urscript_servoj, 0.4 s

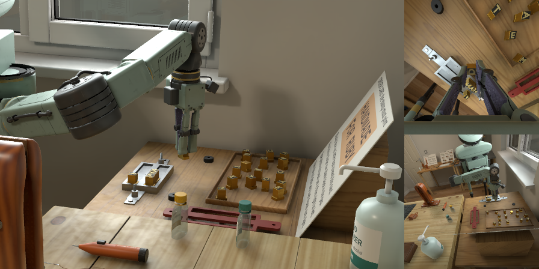R joints 55 106 -69 118 -67 100 33, 612 49 91, 1 0 -100, 57 -82 1, 17. Torso joints 575. Base. Camera 635 -1395 585, 1 95 -31, 100 0 4
servoj([0.9679, 1.8417, -1.2112, 2.0671, -1.1633, 1.7446, 0.5811])
rq_move(218)
set_torso([0.575])
set_base([0.000, 0.000, 0.0000])

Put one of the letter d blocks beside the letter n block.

servoj([1.0675, 1.8098, -1.1399, 2.2268, -1.1094, 1.7518, 0.0017])
rq_move(232)
set_base([0.000, 0.000, 0.0003])
